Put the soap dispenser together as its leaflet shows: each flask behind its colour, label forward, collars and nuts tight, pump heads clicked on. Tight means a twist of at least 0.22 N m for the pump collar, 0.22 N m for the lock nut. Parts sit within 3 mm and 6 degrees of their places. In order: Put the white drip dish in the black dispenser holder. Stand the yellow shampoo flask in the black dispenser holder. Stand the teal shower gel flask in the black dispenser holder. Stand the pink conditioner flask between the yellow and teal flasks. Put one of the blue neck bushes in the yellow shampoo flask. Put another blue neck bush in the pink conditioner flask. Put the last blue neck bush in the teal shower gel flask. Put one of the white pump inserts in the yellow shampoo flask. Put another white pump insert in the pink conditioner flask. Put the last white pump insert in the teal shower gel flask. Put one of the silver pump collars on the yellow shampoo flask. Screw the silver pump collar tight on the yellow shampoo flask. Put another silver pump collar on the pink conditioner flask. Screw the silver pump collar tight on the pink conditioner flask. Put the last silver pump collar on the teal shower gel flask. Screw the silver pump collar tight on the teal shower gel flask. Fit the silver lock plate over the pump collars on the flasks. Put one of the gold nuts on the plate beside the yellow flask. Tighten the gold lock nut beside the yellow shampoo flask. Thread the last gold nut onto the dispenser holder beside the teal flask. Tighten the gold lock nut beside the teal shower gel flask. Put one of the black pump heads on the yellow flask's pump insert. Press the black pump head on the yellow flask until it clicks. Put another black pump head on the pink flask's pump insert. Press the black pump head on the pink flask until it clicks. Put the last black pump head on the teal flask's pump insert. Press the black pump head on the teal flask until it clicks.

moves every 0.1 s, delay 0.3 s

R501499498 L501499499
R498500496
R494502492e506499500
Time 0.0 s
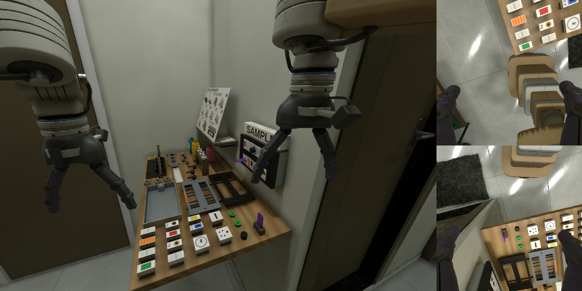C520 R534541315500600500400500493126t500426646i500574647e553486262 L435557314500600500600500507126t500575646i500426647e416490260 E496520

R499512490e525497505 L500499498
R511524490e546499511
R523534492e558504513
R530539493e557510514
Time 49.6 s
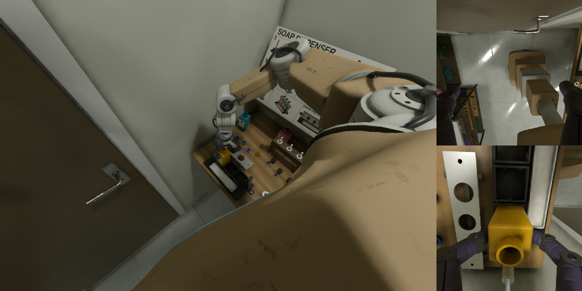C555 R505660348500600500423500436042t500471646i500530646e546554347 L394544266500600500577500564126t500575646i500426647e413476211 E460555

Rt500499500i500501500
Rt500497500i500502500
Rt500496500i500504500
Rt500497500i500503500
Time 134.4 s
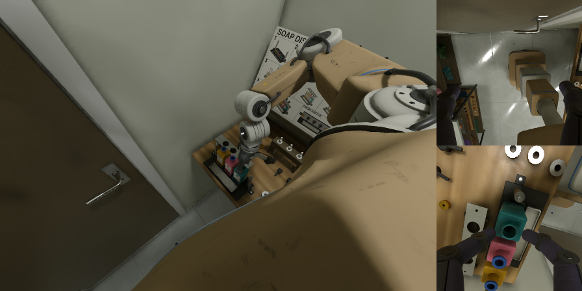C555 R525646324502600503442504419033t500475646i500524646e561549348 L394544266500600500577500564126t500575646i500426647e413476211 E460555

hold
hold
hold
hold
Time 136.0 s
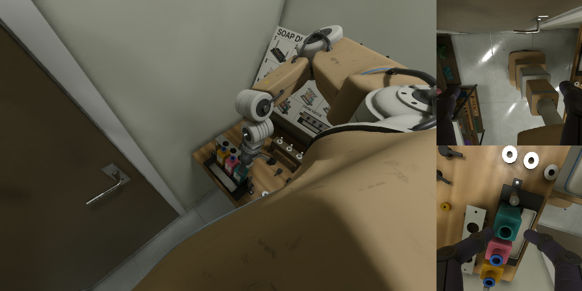C555 R526641320502600503441504419039t500472646i500527646e561548348 L394544266500600500577500564126t500575646i500426647e412476211 E460555

hold
hold
hold
B499502505
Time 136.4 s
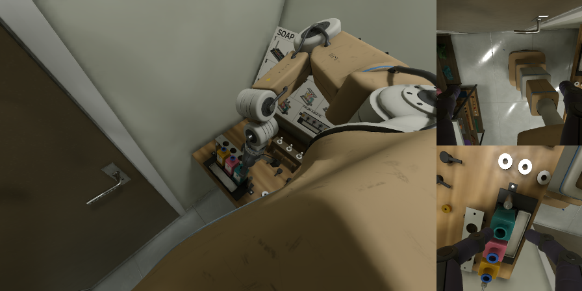C555 R527638317502600503441504419040t500472646i500528646e558545349 L394544266500600500577500564126t500575646i500426647e412476211 E460555

B496505514
B494508524
B491511533
B489514542
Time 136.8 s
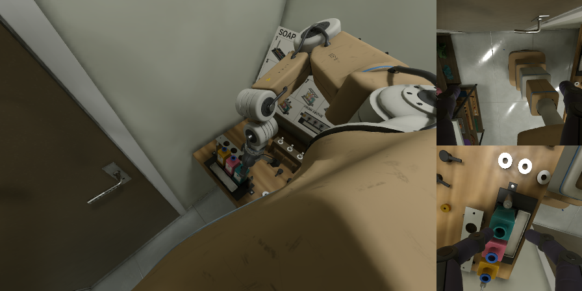C555 R527638317502600503441504419040t500472646i500528646e558545348 L394544266500600500577500564126t500575646i500426647e412476211 E460555

B486517552
B484519559
B483521564
B481523569
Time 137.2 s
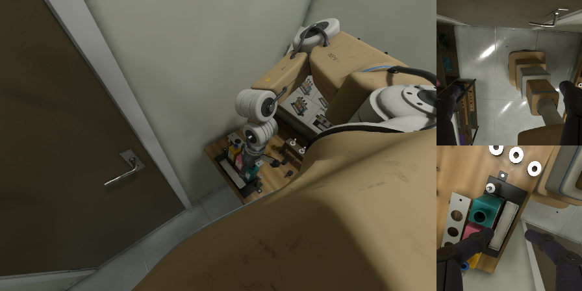C555 R527638317502600503442504419040t500472646i500528646e558545348 L394544266500600500577500564126t500575646i500426647e412476210 E460555

B479525575
B479526578
B478526580
B477527581
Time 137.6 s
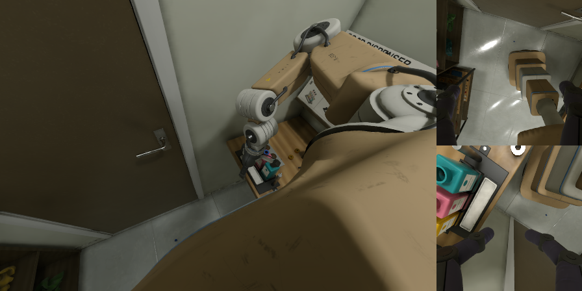C555 R527638317502600503441504419040t500472646i500528646e562545348 L394544266500600500577500564126t500575646i500426647e412476214 E460555

B479526578
B479525576
B479524574
R501499499 B481523570
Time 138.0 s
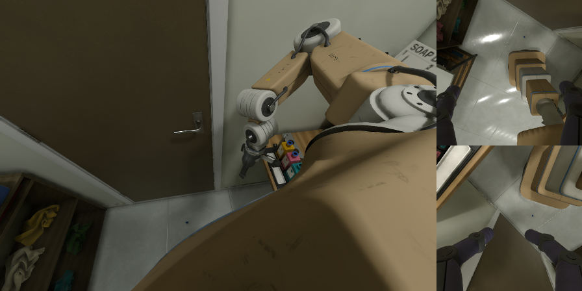C555 R527638317502600503441504419040t500472646i500528646e559545349 L394544266500600500577500564126t500575646i500426647e413476211 E460555

B483520562
B484519557
B487517550
B490513541
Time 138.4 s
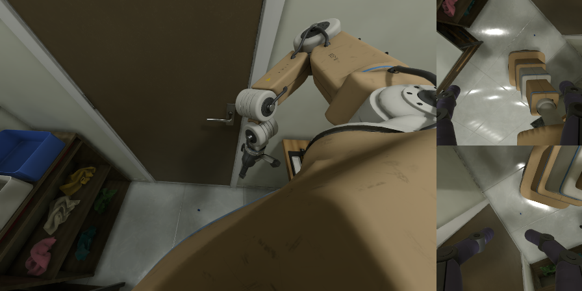C555 R527638317502600503442504419040t500472646i500528646e558545349 L394544266500600500577500564126t500575646i500426647e413476211 E460555

B492510531
B494508522
B497504512
B500501506
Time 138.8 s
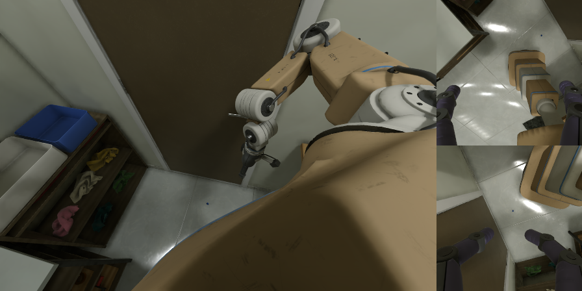C555 R527638317502600503442504419040t500472646i500528646e560545349 L394544266500600500577500564126t500575646i500426647e413476213 E460555

B505500513
B512500527
B517501542
B522502553
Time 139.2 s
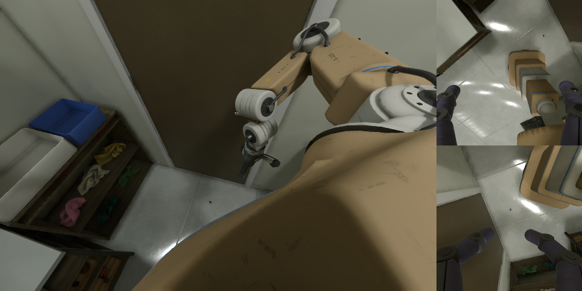C555 R527638317502600503442504419040t500472646i500528646e558545349 L394544266500600500577500564126t500575646i500426647e412476212 E460555

B526502562
B528503570
B529503572
B529503571
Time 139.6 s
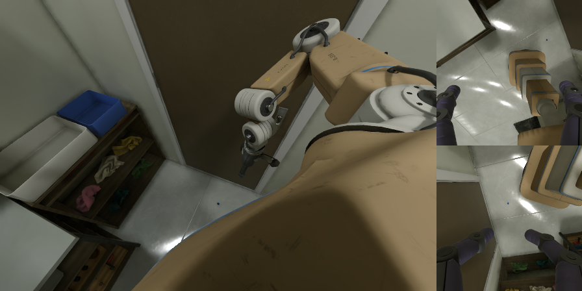C555 R526638317502600503442504419040t500472646i500528646e557545349 L393544266500600500577500564126t500575646i500426647e412476211 E460555

B528503569
B525502561
B522502553
B517502540
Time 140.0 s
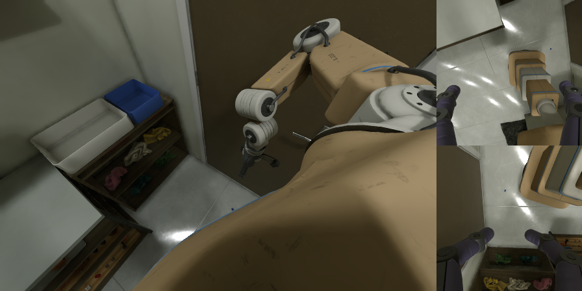C555 R527638317502600503442504419040t500472646i500528646e562545346 L394544266500600500577500564126t500575646i500426647e413476211 E460555

B511501526
B504500511
hold
hold
